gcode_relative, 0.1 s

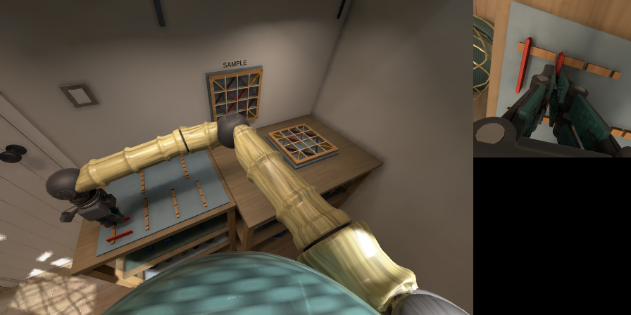R 438 422 867, 0 1 -100, 95 32 0, 5. Base. Camera 131 -8 1455, 71 -8 -70, -11 -99 0

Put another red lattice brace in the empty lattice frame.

G91 G1 X6.7 Y-16.1 Z10.9 A0.0 B0.4 C0.5 S0.0
